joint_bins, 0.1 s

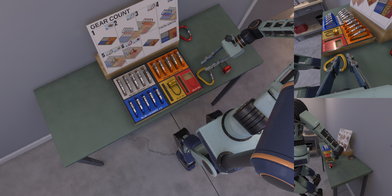R joints 78 48 44 116 11 55 -131, 367 -77 58, 6 76 -65, 100 -7 1, 27. Torso joints 355. Base. Camera 32 454 1143, 28 -15 -95, -48 -88 0

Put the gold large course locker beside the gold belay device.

127 128 128 128 128 128 129 50 128 128 128 128
